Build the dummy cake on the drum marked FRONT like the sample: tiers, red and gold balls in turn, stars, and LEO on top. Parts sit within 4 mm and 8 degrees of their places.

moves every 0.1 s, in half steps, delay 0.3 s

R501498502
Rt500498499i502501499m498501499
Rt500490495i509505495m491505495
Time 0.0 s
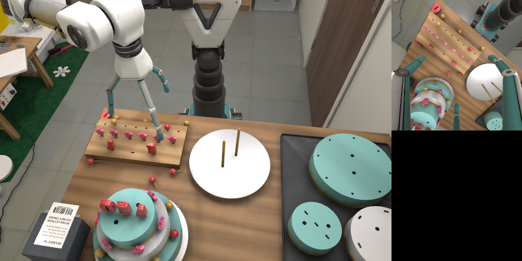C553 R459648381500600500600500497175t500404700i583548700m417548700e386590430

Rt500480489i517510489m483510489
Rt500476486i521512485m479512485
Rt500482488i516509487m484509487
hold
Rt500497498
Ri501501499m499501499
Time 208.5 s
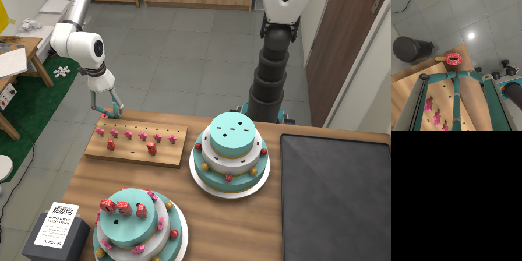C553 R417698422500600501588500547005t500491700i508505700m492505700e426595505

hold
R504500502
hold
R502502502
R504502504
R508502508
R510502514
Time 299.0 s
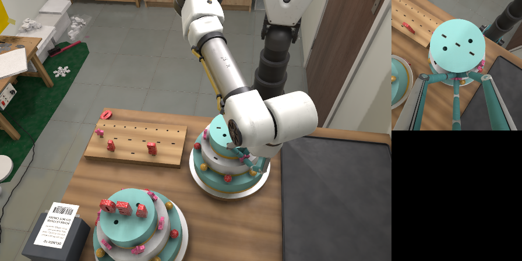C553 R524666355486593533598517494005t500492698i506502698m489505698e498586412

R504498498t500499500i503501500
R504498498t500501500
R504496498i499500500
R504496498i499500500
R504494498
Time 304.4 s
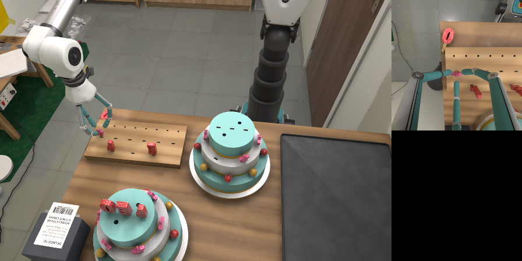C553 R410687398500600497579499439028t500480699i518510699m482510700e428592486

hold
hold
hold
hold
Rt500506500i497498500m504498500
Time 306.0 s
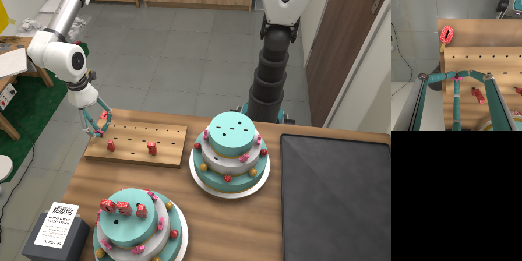C553 R410691398500600496579498438010t500490699i508505699m487507700e428593486

Rt500505499i493496497m507496498
Rt500509497i489495495m512493496
R504490502i489495495m512493496
R504478502t500508497i489495495m512493495
R504458502m512494496
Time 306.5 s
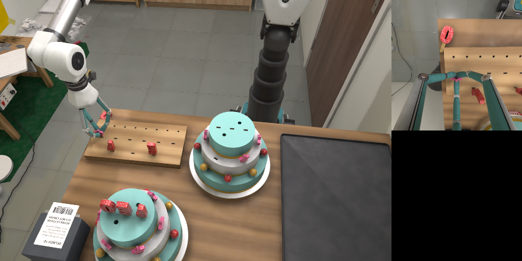C553 R410691398500600496579498438005t500492699i505502699m488507699e428593486

R504440504t500507498
R516428496
R540426482502504498500e506474486
R572426461506510496500e512468456
R607430439512518492500e523464422
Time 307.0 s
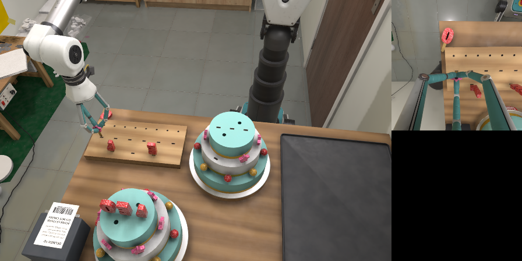C553 R410685399500600496579498438002t500493698i504501698m490506699e428592487

R629436427516522490500
R641440419518526488500
R647444417520526488500
R647448417520528490500
R649454417520528490500
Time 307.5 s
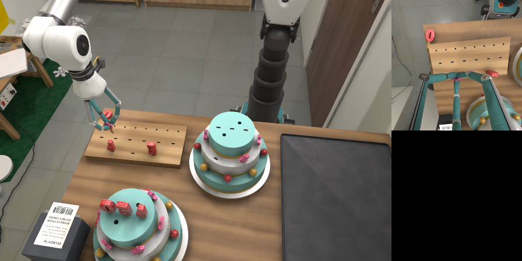C553 R427671389504600502572499431002t500493698i504501698m490506699e431585478

R649456417518526492500
R651458417518526492500
R651462419520526492500
R653466419520526492500e607506383
R655470421520526492500
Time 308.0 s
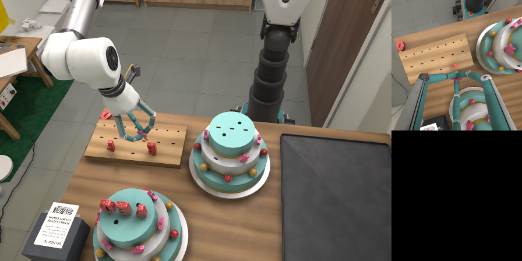C553 R458661372513598515557505418002t500493698i504501698m490506699e443581453

R649478427518522494500
R639486437514518496500
R612502457510512498500
R578518481
R546522498502504500500
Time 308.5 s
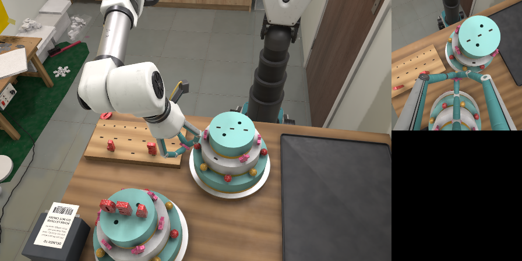C553 R489655356521594526543515411002t500493698i504501698m490506699e465582429

R520516504
R508506504
hold
hold
hold
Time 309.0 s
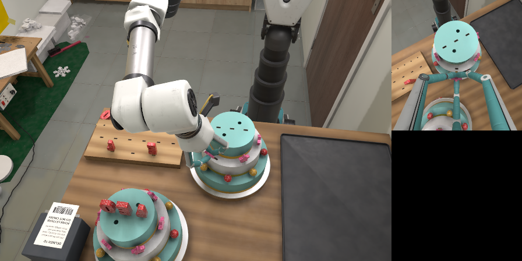C553 R502658352522593528539518410002t500493698i504501698m490506699e476586422

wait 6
R502498504
hold
hold
hold
R504500504
R508502508
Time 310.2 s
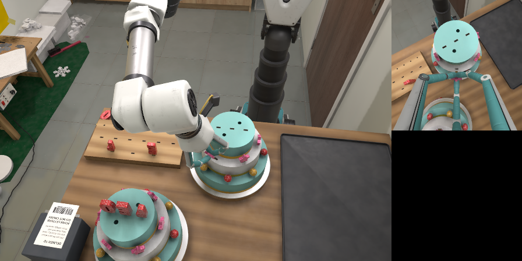C553 R502659352523593528539518410002t500493698i504501698m490506699e475586422

R510502510
R510502512500498500500
R510502510
R508504508500498500500
R506504506
R504506504
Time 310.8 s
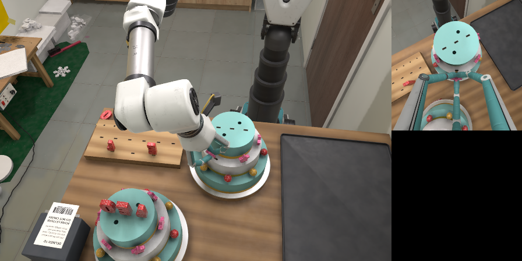C553 R502659354522593528539518410002t500493698i504501698m490506699e474586422

hold
R504504504
hold
R504502504
R504502504
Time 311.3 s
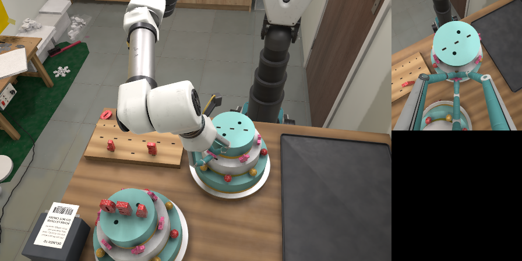C553 R503661354522593528540518410002t500493698i504501698m490506699e473586423

R504504504
R506504506
R506502508
R508500510
R508500512498500498500
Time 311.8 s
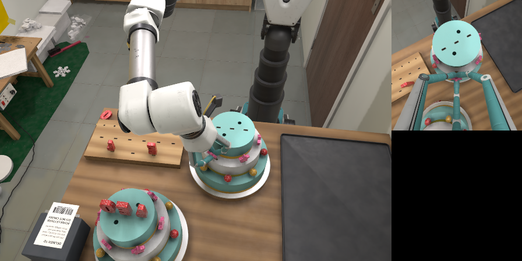C553 R503662355522593528540518410002t500493698i504502698m490506699e473587423

R508502512
R506504510
R508506508
R508506508500500498500
R508508508
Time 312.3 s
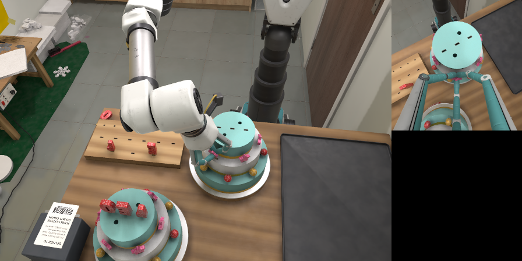C553 R504663356523593528540517410002t500493698i504501698m490506699e471587424

R504510508
R504510506
R504510504
R504508502
R502506502
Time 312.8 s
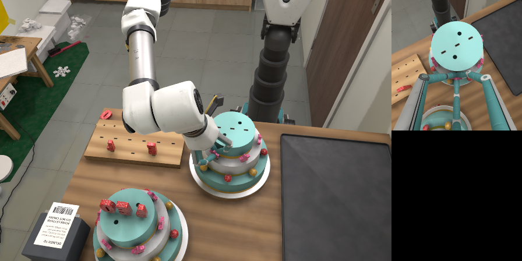C553 R505664357524593527540516410002t500493698i504501698m490505698e470587425

hold
hold
hold
hold
hold
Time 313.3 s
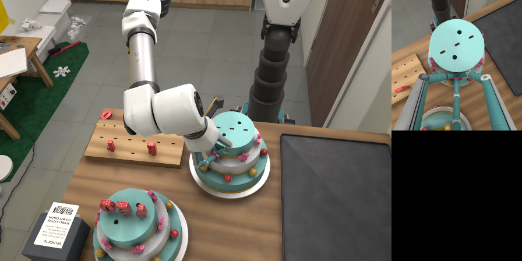C553 R505666357524593527540516410002t500493698i504501698m490505698e469588425

hold
hold
hold
hold
hold
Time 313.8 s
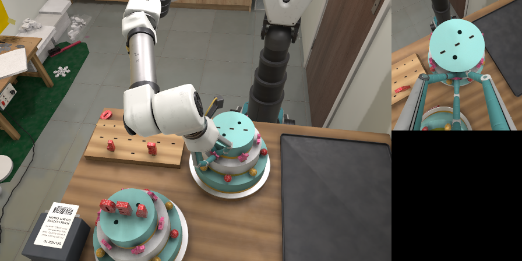C553 R505666357524593527540516410002t500493698i504501698m490505698e469588425

hold
hold
hold
hold
hold
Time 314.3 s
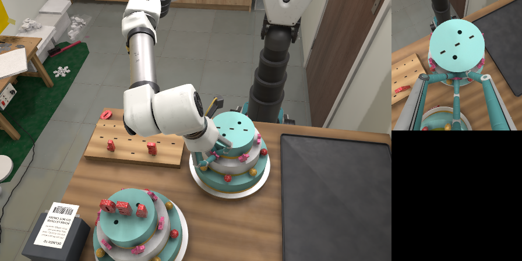C553 R505666357524593527540516410002t500493698i504501698m490505698e469588425

hold
hold
hold
hold
hold
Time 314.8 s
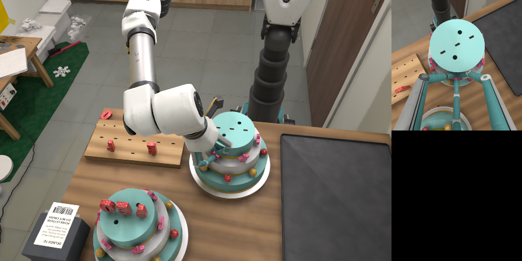C553 R505666357524593527540516410002t500493698i504501698m490505698e469588425

R502496500t500502498i495498497m506497497
Rt500491500i507505500m497502500
R500498498t500484501i515510501m490506501
R500498498t500483502i516511502m489507502
R498498498t500490501i512508501
Rt500497500i505503500
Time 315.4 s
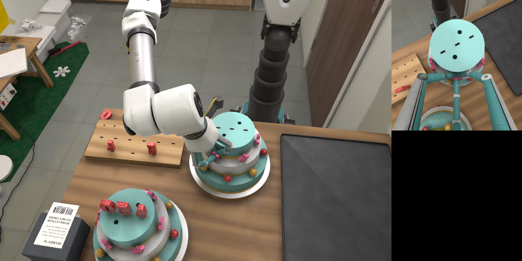C553 R505666357524593527540516410005t500491698i506501698m489506698e470588425

R500496498i501501500
R500496498
R500496498
R500494498
R500492500
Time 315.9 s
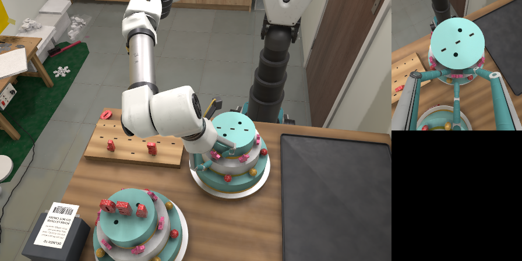C553 R504666356524593528540516410037t500475699i522513700m479512700e470589425

R500486500
R500480498
R494466492498498500500
R486456490
R460456500494490500500
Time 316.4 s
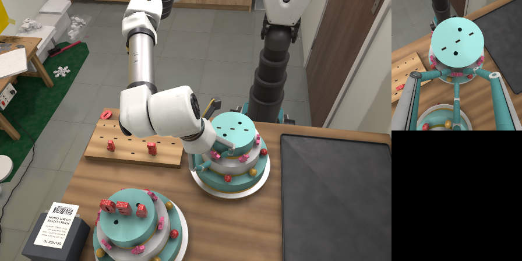C553 R504665356524593528540516410037t500475699i522513700m479512700e471589424

R430468519490478500500
R396486545480460500500
R373502565474444500500
R363516579472434500500
R361522583472430502500e397490607
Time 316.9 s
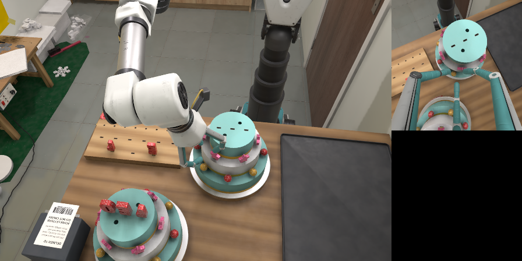C553 R498658355523594526545514412037t500475699i522513700m479512700e470585425

R363530585472428504500e403496615
R363532585474426506500
R365536587476426506500
R367536585478426508500
R373536583480430510500
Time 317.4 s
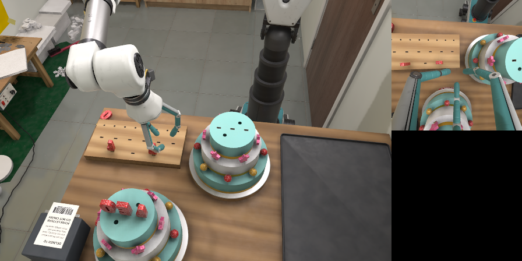C553 R469662368513598515578499438037t500475699i522513700m479512700e448582446

R381534579482438512500
R399530567488454510500
R422524551494470506500
R452514532498484504500
hold
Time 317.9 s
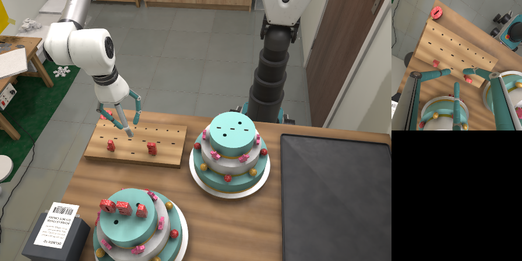C553 R439671386502600502599498488037t500475699i522513700m479512700e433585471

hold
hold
hold
hold
hold
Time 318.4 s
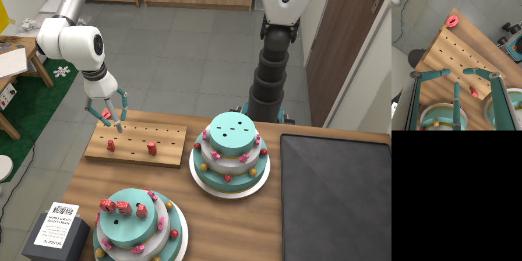C553 R430673391500600500600500498037t500475699i522513700m479512700e430587479

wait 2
B498497500
B491489500
B481477500
B472466500
B466459500
B463456500
